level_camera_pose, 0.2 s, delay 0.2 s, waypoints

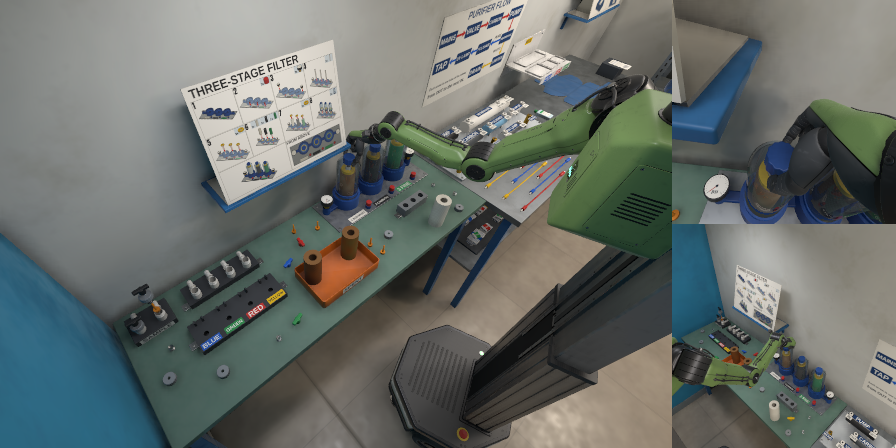R 77 787 969, -30 94 -14, -43 0 90, 30, tips 15 16 124, 15 78 125, 6 44 74, -10 40 67. Base. Camera 1010, 3 77 64, 100 -3 0
R519697492470594486457500590030t500500500i500500500m500500500r500500500 B500500500

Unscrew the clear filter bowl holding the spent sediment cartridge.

R520697492456588486469500595031t500499500r500500499
